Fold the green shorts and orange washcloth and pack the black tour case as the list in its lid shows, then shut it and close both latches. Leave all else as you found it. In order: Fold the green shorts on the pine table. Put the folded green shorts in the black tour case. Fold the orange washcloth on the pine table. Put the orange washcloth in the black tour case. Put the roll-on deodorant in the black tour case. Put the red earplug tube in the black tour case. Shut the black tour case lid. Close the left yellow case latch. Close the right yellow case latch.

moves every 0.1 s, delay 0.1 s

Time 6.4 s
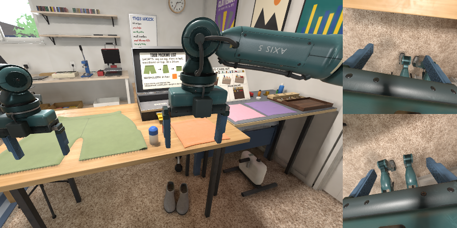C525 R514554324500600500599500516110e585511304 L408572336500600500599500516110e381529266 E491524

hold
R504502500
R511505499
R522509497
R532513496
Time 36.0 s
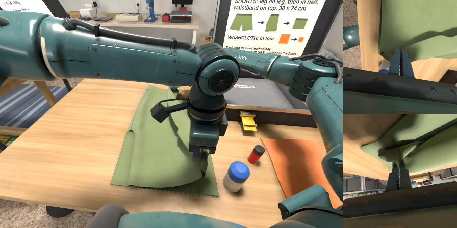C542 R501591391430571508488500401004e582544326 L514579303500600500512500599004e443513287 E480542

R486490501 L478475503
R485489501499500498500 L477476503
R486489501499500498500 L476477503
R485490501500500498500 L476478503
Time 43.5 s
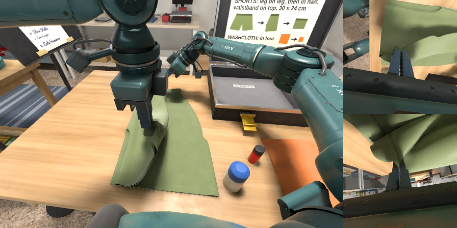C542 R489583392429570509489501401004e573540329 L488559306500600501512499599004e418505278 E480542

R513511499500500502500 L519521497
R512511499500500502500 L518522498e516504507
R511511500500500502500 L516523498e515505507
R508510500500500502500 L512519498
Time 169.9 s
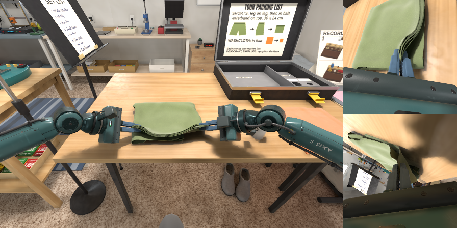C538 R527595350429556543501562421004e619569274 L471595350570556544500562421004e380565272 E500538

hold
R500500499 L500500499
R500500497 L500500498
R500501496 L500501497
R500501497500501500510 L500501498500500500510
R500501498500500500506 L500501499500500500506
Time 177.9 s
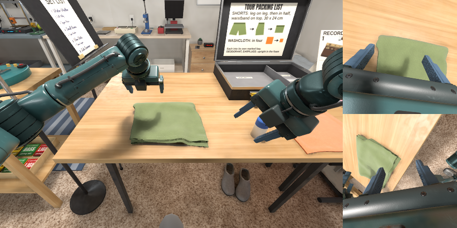C538 R551570323479588543558547433068e627549270 L476573380499583556600500501106e419552307 E500538

R512495495499497485500 L513505515502501500504
R513496494499497485500 L513505516
R512495494498495487500 L513507516
R512495492496492491500 L513507517
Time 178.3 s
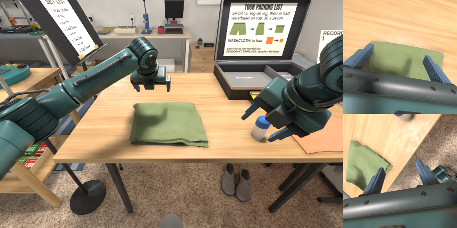C538 R557568321496591542570532436068e624546275 L482576387500582557600500500110e426552309 E500538

R513494490494489495500 L514508518
R515493488493488496500 L514509518
R517493486492487496500 L515510519
R518494486492487496500 L514511518
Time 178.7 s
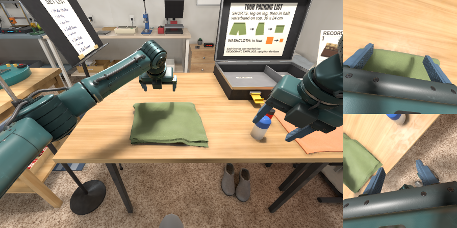C538 R563565316499594533582520446068e626544272 L487579394500582557600500500110e436551310 E500538

R519494486492488496500 L513512517
R518494487492488496500 L510513515
R519494489492488497500 L507514513
R518495492492488497500 L504516509
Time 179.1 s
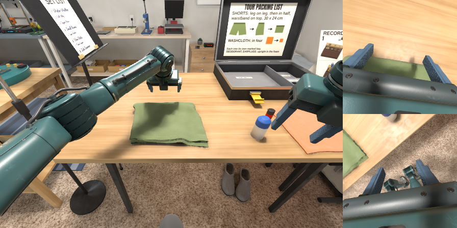C538 R571562310499598521592509461068e629543266 L492585402500582557600500500110e447551311 E500538

R517497494491489498500e503493492 L503519506e506503498
R516498494490489498500e502493494 L502523504e505506498
R515497495490490499500e501494496 L500524503
R512498496492492499500e500494498 L501521502
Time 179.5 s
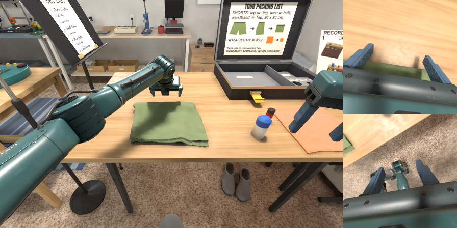C538 R578560307499600507597502476068e630540263 L493593404500582557600500500110e452552310 E500538

R509499497494495500500e501494496 L500517501
R505500498497497500500 L500507500
hold
hold
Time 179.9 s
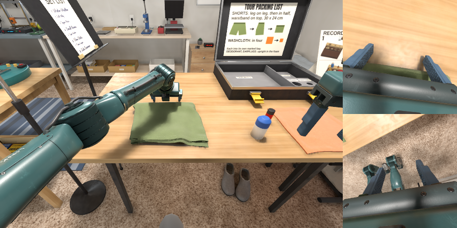C538 R581560306499600500599501483068e631539261 L493599404500582557600500500110e453555310 E500538

hold
hold
hold
R499500501
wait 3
L500501500
L500503500
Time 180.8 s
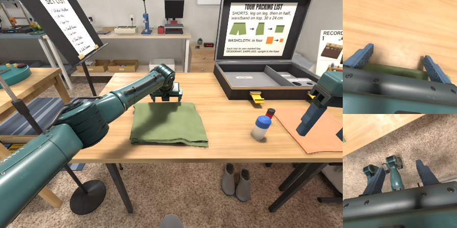C538 R581560307499600500599501483068e631539262 L493599404500582557600500500110e453555310 E500538

L501504500
L501503500
L500503500
L499504500
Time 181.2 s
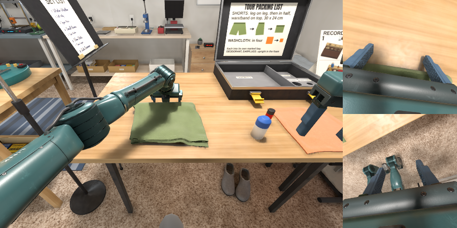C538 R581560307499600500599501483068e631539262 L494600404500582557600500500110e453555310 E500538

L500504500
L500503500
L500503500
L500500500
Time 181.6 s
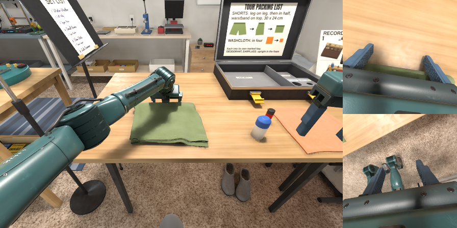C538 R581560307499600500599501483068e631539262 L493601405500582557600501500110e454556310 E500538

hold
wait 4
L501500497
L501499494
L500499489
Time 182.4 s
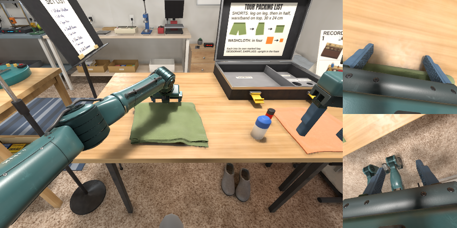C538 R581560307499600500599501483068e631539262 L494601404500582557600500500110e453556309 E500538

L499500485
L499501484
L500500484
L500500483
